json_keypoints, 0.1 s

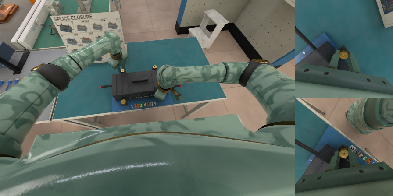R 332 -111 87, 1 1 -100, -80 60 0, 26. L 554 116 89, 0 -1 -100, 69 -72 1, 27. Base. Camera 104 -6 615, 40 -4 -92, -10 -99 0
{"right": {"points": [330.5, -112.0, 206.9, 350.3, -124.9, 87.0, 313.4, -97.1, 86.8]}, "left": {"points": [554.1, 116.6, 208.7, 570.6, 98.7, 88.9, 538.2, 132.6, 88.5]}, "base": [0.0, 0.0, 0.000]}

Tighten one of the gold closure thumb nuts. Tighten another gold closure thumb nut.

{"right": {"points": [330.4, -111.3, 206.6, 336.0, -120.4, 86.6, 328.2, -102.0, 86.6]}, "left": {"points": [553.0, 117.2, 208.2, 556.1, 106.1, 88.4, 551.4, 125.7, 88.1]}, "base": [0.0, 0.1, 0.000]}
